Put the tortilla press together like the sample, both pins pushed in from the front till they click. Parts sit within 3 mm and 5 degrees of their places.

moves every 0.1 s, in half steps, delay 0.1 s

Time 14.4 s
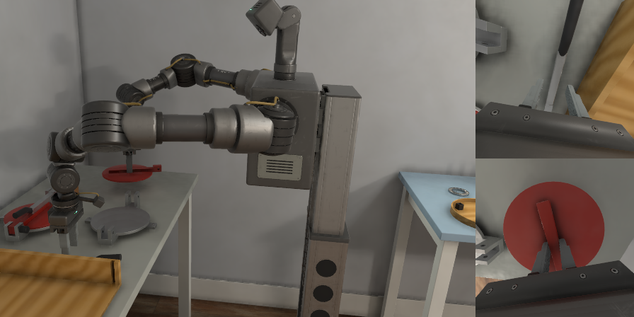C518 R401647645499600498478501597019e452553671 L390657513500600500496500400044e430559476

R508456416493562503500
R510478413493564503500
R510488413492564505500
R512492418492564505500e488510474
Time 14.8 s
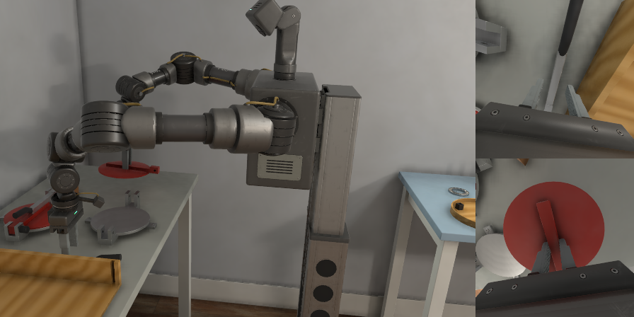C518 R402640629495600496521505598019e452551669 L389658513500600500496500400044e430559476

R511492420492566505500e486506466
R511494420492566505500e485494456
R511494420494566506500e485492451
R511492420494564506500e484498449
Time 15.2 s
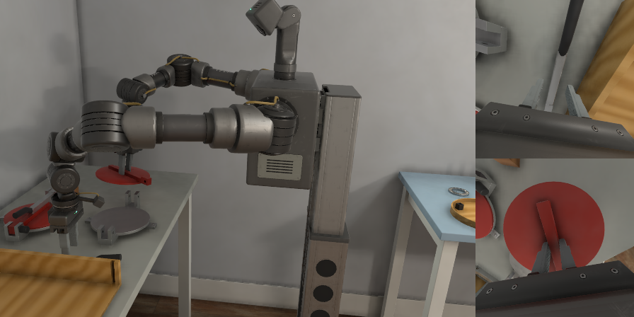C518 R404639613489599495561511579019e449552662 L390658513500600500496500400044e430559476

R512494418493564503500e485490440
R512494418492564505500e484492432
R510494417492564505500e487488425
R513494412492564505500e488494418
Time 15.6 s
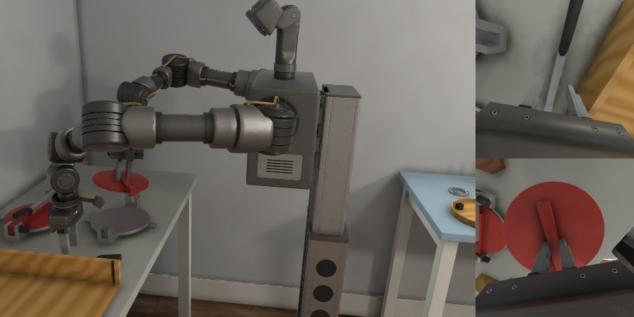C518 R406639597484599497588516544019e446551650 L390657513500600500496500400044e430559476

R513498408492562505500e490500408
R514510406495560504500e492518404
R513526412495552504500e496520405
R509542438496538502500e500520423
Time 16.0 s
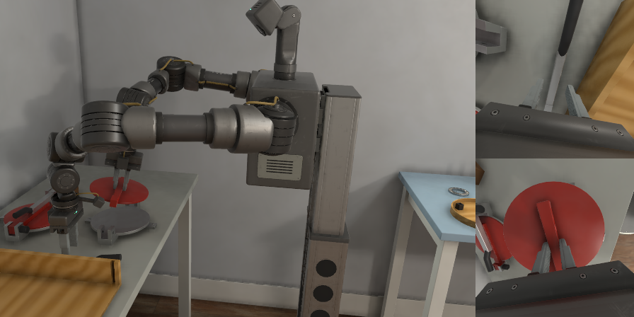C518 R408641579481598501598519503019e444552633 L390658513500600500496500400044e430559476

R505548468496522502500e500524453
R503544490e499532483
R502534501e499524495
R501516503
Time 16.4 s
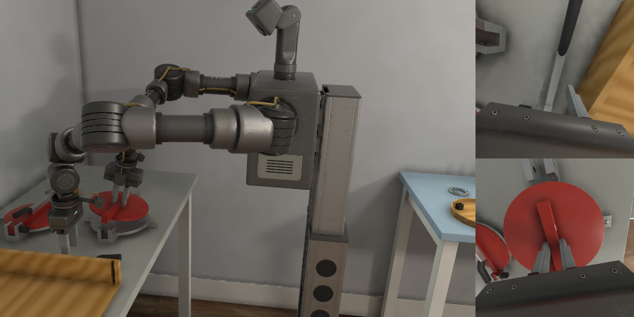C518 R409650572480598502597520489019e443557622 L390658513500600500496500400044e430559476

hold
hold
R502494501502502501500
hold
